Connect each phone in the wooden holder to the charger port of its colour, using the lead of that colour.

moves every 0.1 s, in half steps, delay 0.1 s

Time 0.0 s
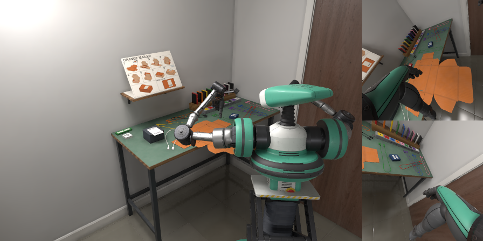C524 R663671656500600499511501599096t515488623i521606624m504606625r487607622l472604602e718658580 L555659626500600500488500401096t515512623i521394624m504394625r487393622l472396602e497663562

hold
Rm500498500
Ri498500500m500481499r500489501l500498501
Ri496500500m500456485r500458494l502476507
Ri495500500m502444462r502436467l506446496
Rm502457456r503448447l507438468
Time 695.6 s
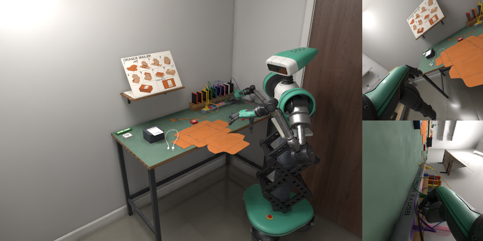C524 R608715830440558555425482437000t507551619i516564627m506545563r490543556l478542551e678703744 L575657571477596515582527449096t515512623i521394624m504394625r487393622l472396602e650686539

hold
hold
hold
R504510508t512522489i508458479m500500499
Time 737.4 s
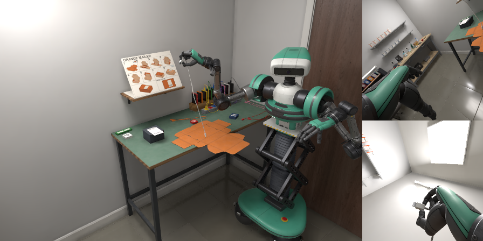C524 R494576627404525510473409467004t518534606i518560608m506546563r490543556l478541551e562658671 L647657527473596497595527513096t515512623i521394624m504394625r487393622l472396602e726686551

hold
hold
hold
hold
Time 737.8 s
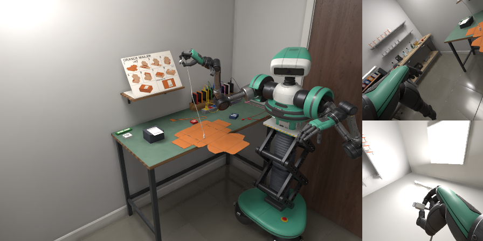C524 R494576627404525510473409467004t518534606i518560608m506546563r490543556l478541551e562658671 L647657527473596497595527513096t515512623i521394624m504394625r487393622l472396602e726686551

B499501496
B497503486
B494506473
B492509461
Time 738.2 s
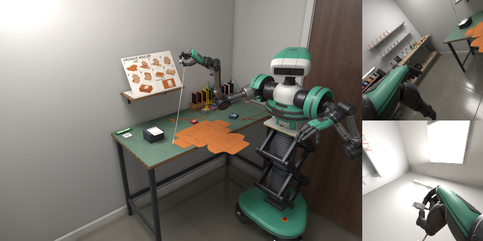C524 R494576633404525514471410469004t518534606i518560608m506546563r490543556l478541551e564658675 L644657528473596498596527509096t515512623i521394624m504394625r487393622l472396602e723686548

B490512450
B488515440
B486517432
B485518426
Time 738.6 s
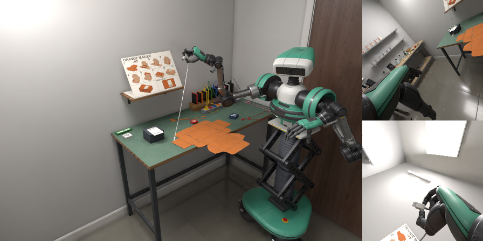C524 R501576661408525530466409474004t518534606i518560608m506546563r490543556l478541551e577658690 L631657532473596502596527493096t515512623i521394624m504394625r487393622l472396602e713686539

B485518422
B485518421
B485518423
B485518426
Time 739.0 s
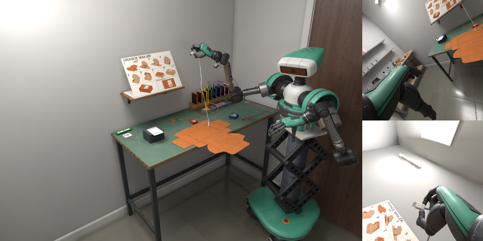C524 R518576697417525550461409482004t518534606i518560608m506546563r490543556l478541551e599658708 L615657542474596508592527471096t515512623i521394624m504394625r487393622l472396602e696686530

B486517431
B487515439
B489512449
B492509460
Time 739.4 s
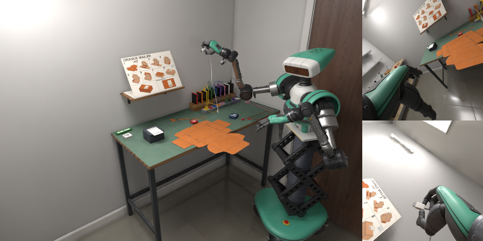C524 R538576722428525564459409489004t518534606i518560608m506546563r490543556l478541551e618658718 L605657551476596513585527455096t515512623i521394624m504394625r487393622l472396602e682686525

B495506471
B497503484
hold
hold
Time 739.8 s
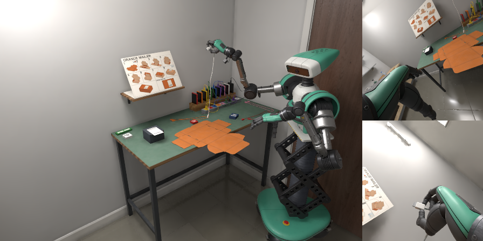C524 R544576729431525568458409492004t518534606i518560608m506546563r490543556l478541551e624658721 L601657555477596514582527450096t515512623i521394624m504394625r487393622l472396602e677686524

hold
hold
hold
hold
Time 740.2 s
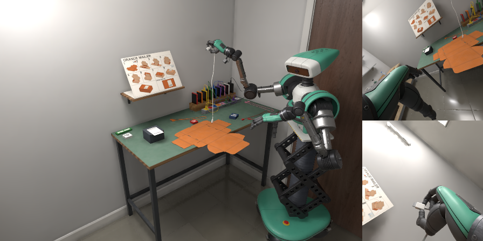C524 R543576729431525568458409492004t518534606i518560608m506546563r490543556l478541551e624658720 L601657555477596514582527451096t515512623i521394624m504394625r487393622l472396602e677686524

hold
hold
R518520516498506493500
R539540534495512486500
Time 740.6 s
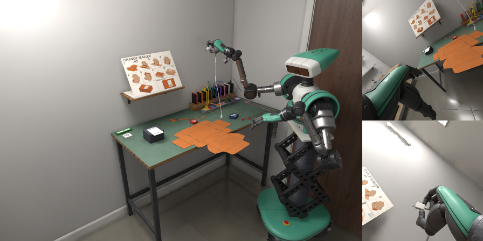C524 R545578730433527569457410493004t518534606i518560608m506546563r490543556l478541551e625659721 L601657555477596514583527451096t515512623i521394624m504394625r487393622l472396602e677686524

R556558552494516481500
R564570561494520478500t500507497i501494496
R569576565492522477500t500508497i501492496
R569576565491522476500t500509496i502491495
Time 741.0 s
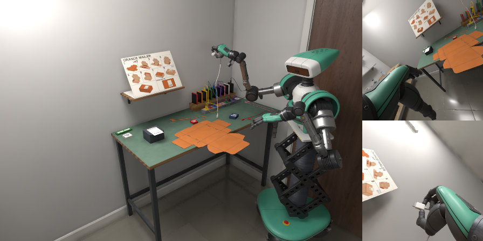C524 R558592742447539576444417503004t517534606i518560607m506546563r490543556l478541551e631667728 L601657555477596514582527451096t515512623i521394624m504394625r487393622l472396602e677686524

R569576565492522474500t501510495i502491495
R569576565492524474500t501512494i502490494
R569576565491524476500i502489494
R568576566491524476500
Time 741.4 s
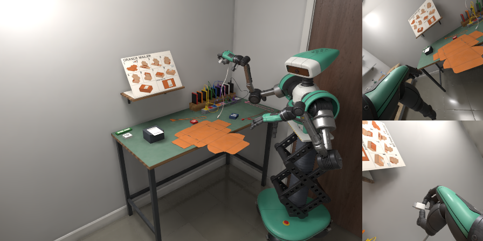C524 R574609756467550580432429517003t517534606i518559607m506546563r490543556l478541551e640675734 L601657555477596515582527451096t515512623i521394624m504394625r487393622l472396602e677686524

R568578566492524474500
R568578566492522474500e557528530
R568576566492522474500
R569576567491524476500
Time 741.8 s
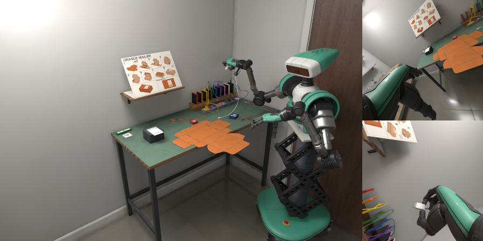C524 R589625770490559580424443532003t517534606i519559607m506546563r490543556l478541551e652682740 L601657555477596515582527451096t515512623i521394624m504394625r487393622l472396602e677686524

R568578566491524476500
R568578566491522476500
R568578566492522474500
R568578566494522475500
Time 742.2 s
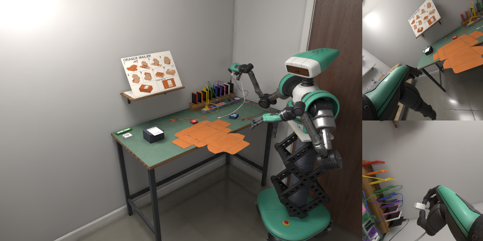C524 R605642784514563576422459548003t516534606i519559607m506546563r490543556l478541551e665689742 L601657555477596515582527451096t515512623i521394624m504394625r487393622l472396602e677686524

R568578566494524475500
R567578568491524476500
R567580568491522476500
R567580568494522475500
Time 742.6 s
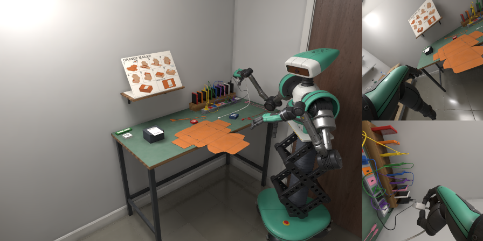C524 R620659798537563569426476562003t516534606i519559607m506546563r490543556l478541551e676694741 L601657555477596515582527451096t515512623i521394624m504394625r487393622l472396602e677686524

R568578566494522475500t503512495
R568578566492522477500
R565578569492522477500
R557578570494520478500
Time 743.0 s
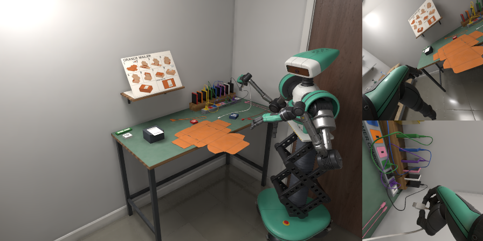C524 R635676812558558558434492574003t517534606i519559607m506546563r490543556l478541551e685697739 L601657555477596514582527451096t515512623i521394624m504394625r487393622l472396602e677686524

R533576575496516482500
R507570583497510488500e497484518
R477564590
R458560596
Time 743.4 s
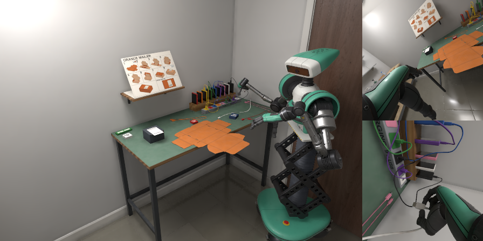C524 R639691829568553550440501580003t518534606i519559607m506546563r490543556l478541551e685694742 L601657555477596514582527451096t515512623i521394624m504394625r487393622l472396602e677686524

R451558588
R456554575502498501500
R465552554
R472548537
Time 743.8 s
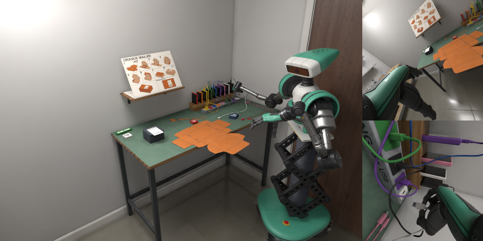C524 R631703845569553550441501581003t518534606i519559607m506546563r490543556l478541551e675687747 L601657555477596514582527451096t515512623i521394624m504394625r487393622l472396602e677686524

R482534521
R487520510
R492510504t502510495i501491495
Rt502506498i500494498
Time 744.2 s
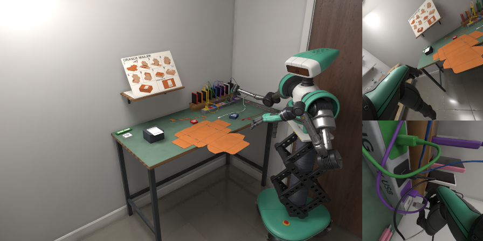C524 R628709848568553551440500580003t518534606i519559607m506546563r490543556l478541551e671686747 L601657555477596514582527451096t515512623i521394624m504394625r487393622l472396602e677686524

Rt502505498i500496498
R500498500t501505498
hold
hold
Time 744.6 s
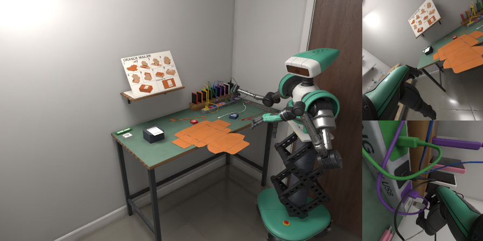C524 R628709848568553551440500580004t519534606i518560607m506546563r490543556l478541551e671686747 L601657555477596514582527451096t515512623i521394624m504394625r487393622l472396602e677686524

hold
hold
hold
hold
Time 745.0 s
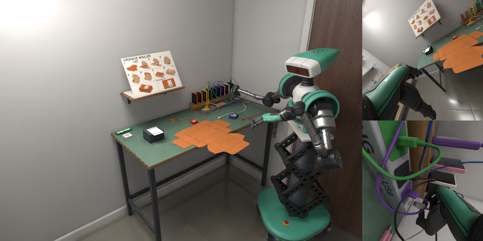C524 R628709848568553551440500580004t519534606i518560607m506546563r490543556l478541551e671686747 L601657555477596514582527451096t515512623i521394624m504394625r487393622l472396602e677686524

R500506500500502493500
R500512500500502487500
R500510500500502490500
R500508500499500494500
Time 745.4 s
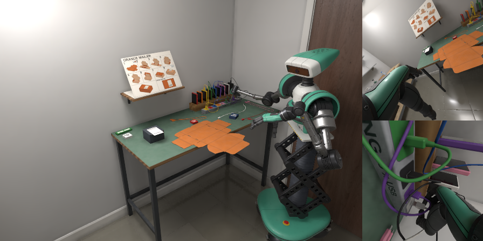C524 R628710848571549550441504581004t519534606i518560607m506546563r490543556l478541551e669685747 L601657555477596514583527451096t515512623i521394624m504394625r487393622l472396602e677686524

R500506500
R500506500
R501506498
R501506498
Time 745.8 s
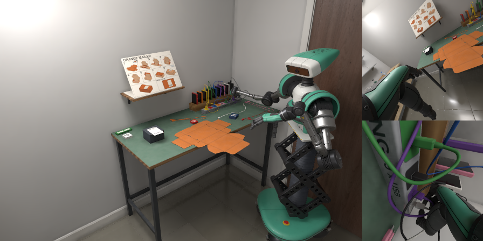C524 R628712848572548550441504580004t519534606i518560607m506546563r490543556l478541551e669685747 L601657555477596514582527451096t515512623i521394624m504394625r487393622l472396602e677686524

R500504500
hold
Rt500507497i501493497
R498502499t500508496i501492496
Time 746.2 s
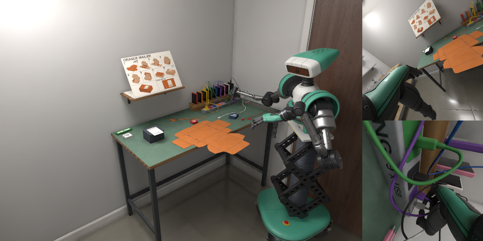C524 R628712848572548550441504580004t518534606i518560607m506546563r490543556l478541551e669685747 L601657555477596514582527451096t515512623i521394624m504394625r487393622l472396602e677686524

Rt500509496i501491496
R500502500t501510495i502490495
Rt501512495i502489495
R502500501t501512494i502488494
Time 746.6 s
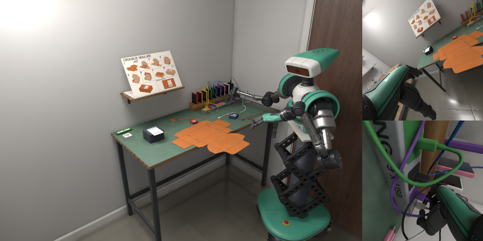C524 R628712848572548550441504580003t517535606i518560607m506546563r490543556l478541551e669685747 L601657555477596514582527451096t515512623i521394624m504394625r487393622l472396602e677686524

hold
hold
R501502498503498502500t501508496i501492496
R502504497
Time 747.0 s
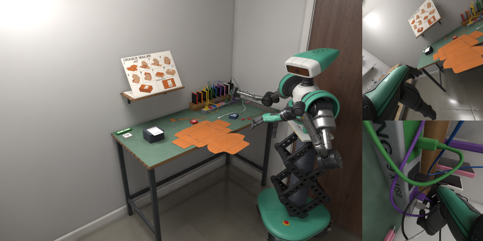C524 R628712848571548551440503580003t517535606i518560607m506546563r490543556l478541551e670685747 L601657555477596514583527451096t515512623i521394624m504394625r487393622l472396602e677686524

R502508497503502502500t501509496i502490496
R501512498503506502500t501511494i502488494
R498516499502502501500t502513493i503487493
R500520497498498499500t502515492i503485492
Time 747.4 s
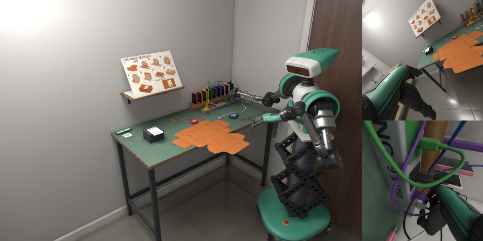C524 R628713848571548551442500581002t516535605i518560607m506546563r490543556l478541551e670686746 L601657555477596514582527451096t515512623i521394624m504394625r487393622l472396602e677686524

R501518498t503516491i503483491
Rt504518490i502482489
hold
hold
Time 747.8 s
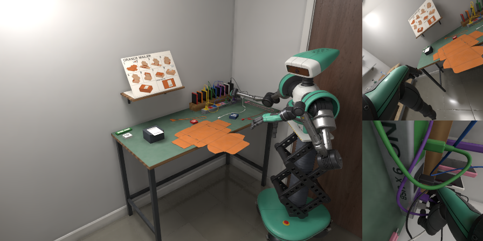C524 R628714848571549551441501581002t516536605i519560607m506546563r490543556l478541551e670686746 L601657555477596514582527451096t515512623i521394624m504394625r487393622l472396602e677686524

hold
hold
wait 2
R500504500t503515492i503484491m500499501
R500502500t502505497i501494496m500499505r500500503l501498502
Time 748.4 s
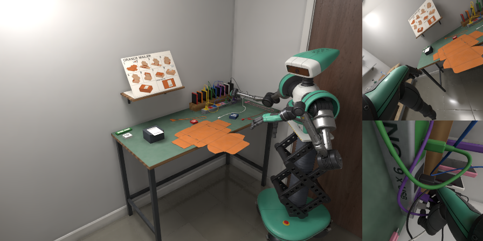C524 R628714848571548551441501581002t516536605i518560607m506546563r490543556l478541551e670686746 L601657555477596514582527451096t515512623i521394624m504394625r487393622l472396602e677686524

Rt501493502i499506500m500499507r500496506l501498505
R500500500t501488501i498510500m500498509r500498505l501498508
Rt501488501i498511501m500499508r500499503
R498494499t500491501i499507501m500500502r500500502
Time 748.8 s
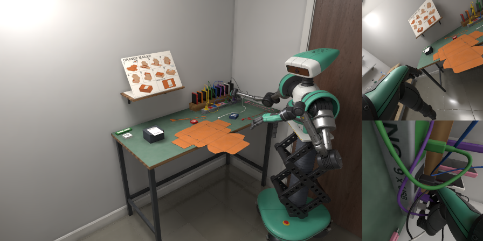C524 R628715848571549551441501581012t517528606i517567607m506543571r490541562l479539557e670686746 L601657555477596514583527451096t515512623i521394624m504394625r487393622l472396602e677686524

R495482494t500497500i500502500m500501503r500500502
R488468486t500503500i500497500r500499504l500500501
R483446472t500503499i500498499m500500501
R484426458t500509497i501492497m500500498r501500500l500500498
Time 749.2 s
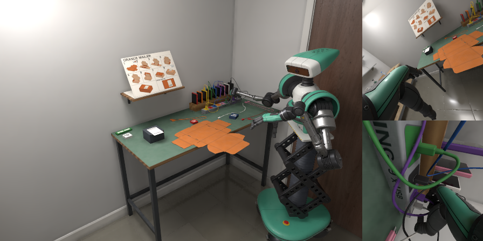C524 R626710846571548551441501581018t517524606i517570607m506544575r490540565l479539559e670686746 L601657555477596514582527451096t515512623i521394624m504394625r487393622l472396602e677686524

R495418436499498504500t500501500i500499500m500500499r500500501l501500500
R508422413497498508500t501505498i501494498m500500499r500500499l500500499
R512442394495500506500t500497502i499501502m500500501r500500501l500500501
R508460386495500506500t500501500i500497500
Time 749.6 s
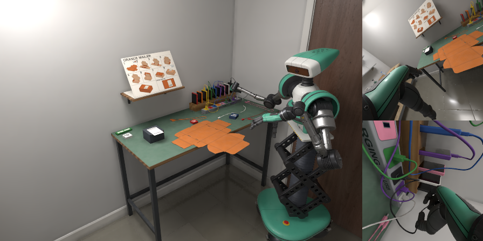C524 R625694831568552552439500579010t517529605i518565606m506544573r490540565l479539559e676692742 L601657555477596514583527451096t515512623i521394624m504394625r487393622l472396602e677686524

R491478388493500512500t500497502i500502502r500500501
R473488400488498523500m500500501
R452498414480496537500
R439504424474494548500e466520462
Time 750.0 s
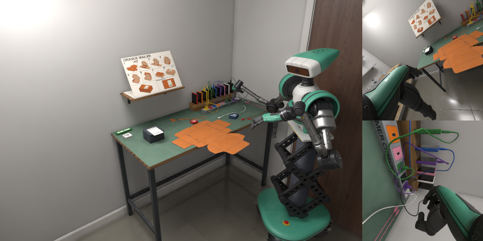C524 R622690808559563550438497578013t517527607i518566608m506544574r490540566l478539559e675699734 L601657555477596514583527451096t515512623i521394624m504394625r487393622l472396602e677686524

R434506428472492551500
R436506429470494553500
R435506426467496550500
R438508423464496548500
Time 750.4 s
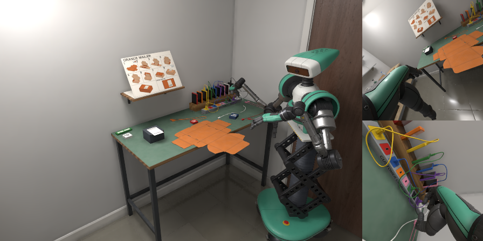C524 R607693793528589536437489577013t517527607i518567608m506544574r490540566l478539559e667703724 L601657555477596514582527451096t515512623i521394624m504394625r487393622l472396602e677686524

R439510422462496547500
R440510420461498546500
R444510418458500543500e488510459
R447510418454500541500e510510483
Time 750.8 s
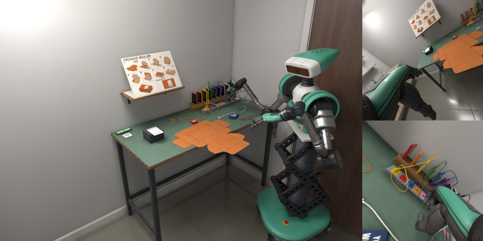C524 R593695774495599509439490578013t517527607i518567608m506544574r490540566l478539559e661705713 L601657555477596514583527451096t515512623i521394624m504394625r487393622l472396602e677686524

R452516421455498536500e526512495
R455524431460498533500e536514499
R467546458473498522500e547516508
R477568488484500511500e546514505
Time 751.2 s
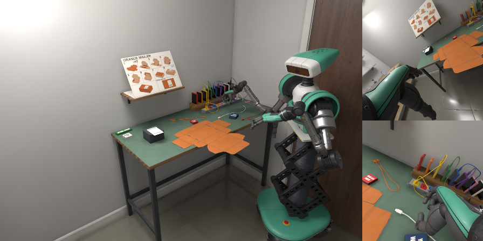C524 R582699758470593480440498580013t517527607i518567608m506544574r490540566l478539559e668708712 L601657555477596514582527451096t515512623i521394624m504394625r487393622l472396602e677686524

R485582506e538512499
R488582513499500502500e543506510
R492570511e536504512
R496546509
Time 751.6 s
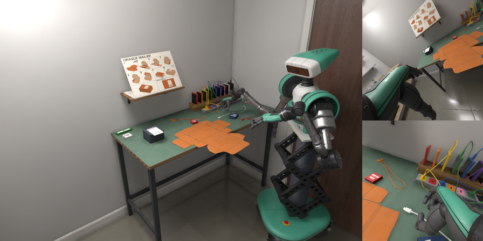C524 R578715758468592476440500580013t517527607i518567608m506544574r490540566l478539559e676709714 L601657555477596514583527451096t515512623i521394624m504394625r487393622l472396602e677686524

R499524504
R500508503
hold
hold
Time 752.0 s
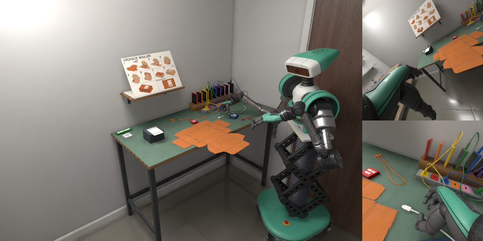C524 R578720759468592476440500580013t517527607i518567608m506544574r490540566l478539559e677710714 L601657555477596514583527451096t515512623i521394624m504394625r487393622l472396602e677686524

R484502485500502500500
R466508469
R459516464500502500500
R467522470e493500500
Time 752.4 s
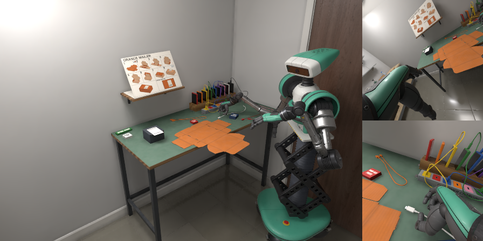C524 R573721755467591476440500580013t517527607i518567608m506544574r490540566l478539559e673710711 L601657555477596514582527451096t515512623i521394624m504394625r487393622l472396602e677686524

R482526484499502502500e509498514
R495530496e516500512
R500522500
R500516500
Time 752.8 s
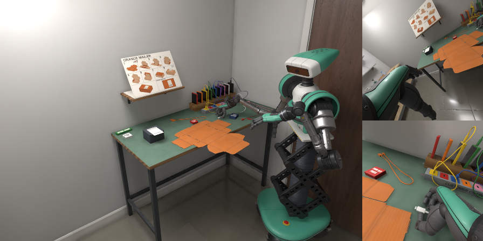C524 R570727753467591476441500581013t517527607i518567608m506544574r490540566l478539559e675710713 L601657555477596514582527451096t515512623i521394624m504394625r487393622l472396602e677686524

R500508500
hold
hold
hold
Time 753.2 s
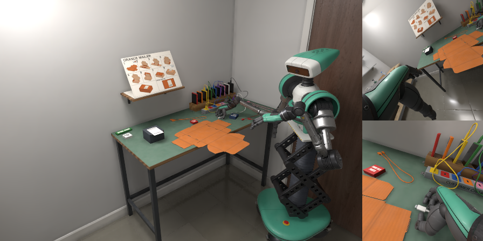C524 R570728752467591476441500581013t518527606i518567608m506544574r490540566l478539559e676710713 L601657555477596514582527451096t515512623i521394624m504394625r487393622l472396602e677686524

R500504500t500501500i500499500
Rt500504499i500496499m500500498r500500499l501500499
Rt500507498i501494497m500500497r500500497l501500497
Rt500508498i501493497m500500497
Rm500500497r500500497
Rt500504499m500500497r500500497l501500497
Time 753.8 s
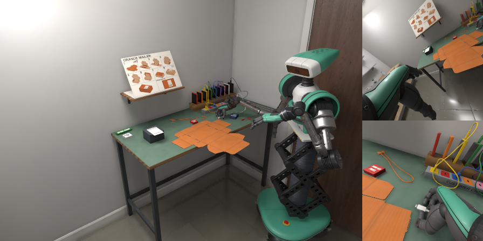C524 R570728752467591476441500581004t518533604i519560605m506544571r490540563l479539557e676710713 L601657555477596514582527451096t515512623i521394624m504394625r487393622l472396602e677686524

Rt500503499i500497500m500500497
Rt500504499m500500497r500500497
Rt500502500i500498501m500500497r500500497l500500498
Ri500499501m500500497l500501498
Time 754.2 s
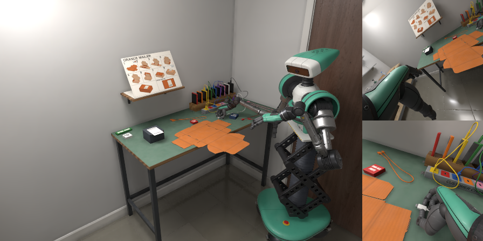C524 R570728752467591476441500581002t518534605i518559606m506544568r491540560l480539554e676710713 L601657555477596514582527451096t515512623i521394624m504394625r487393622l472396602e677686524

R500502500i500498500r499501498
Rt500503499m500501498l500501499
Ri501497499m500501498l500501499
Rt500504499i501496499r500501499
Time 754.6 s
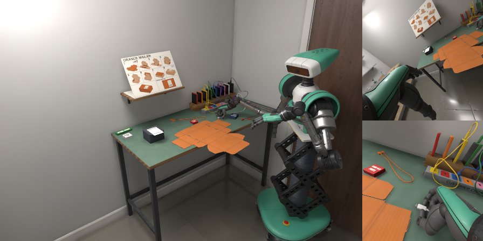C524 R570728752467591476441500581002t518534605i518559606m506544564r490540558l479541552e676710713 L601657555477596514582527451096t515512623i521394624m504394625r487393622l472396602e677686524

Rt500505498i501495498l500501499
Rm500500499r500501499
Rt500506498i501494498r500501499
hold
R500500500
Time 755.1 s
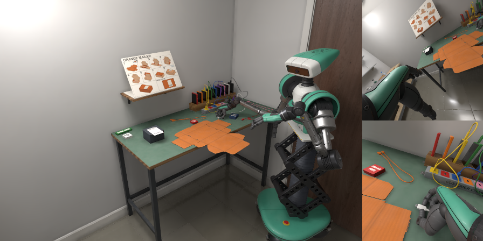C524 R570728752467591476441500581002t518535605i519559607m506545563r490542557l478541551e676710713 L601657555477596514582527451096t515512623i521394624m504394625r487393622l472396602e677686524

R500492500r500501499
R500480500
R499464502t500504498i500496498
R502448507t500502499i500498499
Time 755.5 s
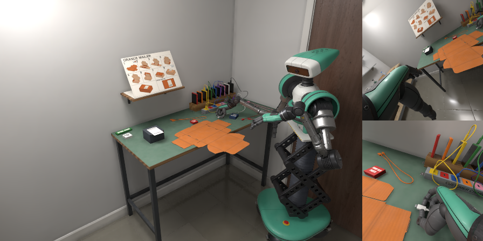C524 R570724753467591476441500581002t518535606i519559607m506545563r490542556l478542551e675709714 L601657555477596514583527451096t515512623i521394624m504394625r487393622l472396602e677686524

R506430515m500500501r500500501l500500501
R518426526498506499500t500503499m500500502r500500502
R534436541498516499500
R556456555498526496500
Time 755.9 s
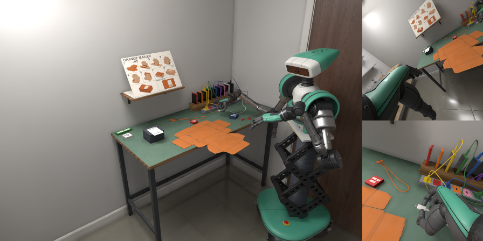C524 R574710758466591477446501584002t518534606i519559607m506545564r490542558l478542552e672707717 L601657555477596514582527451096t515512623i521394624m504394625r487393622l472396602e677686524

R579478567496540495500
R593494575495548496500m500500501l501499501
R601502579495552496500t500504498i500497498
R605502577496554495500t501505498i501496498m500500499r500500499l501500500
